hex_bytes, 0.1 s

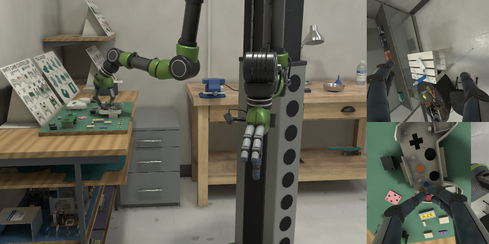R -366 403 1814, 0 100 0, 100 0 -7, 4, tips 0 -11 145, 12 6 145, -12 13 147. L 161 343 886, -17 81 -56, 25 59 77, 126, tips 0 75 145, 12 -74 147, -12 -74 147. Base. Camera 474, 0 26 97, 100 1 0

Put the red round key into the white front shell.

7F380E8157FE802872FFF800800800800800800800800800800800800800800800000800800800800800800800800800800800800
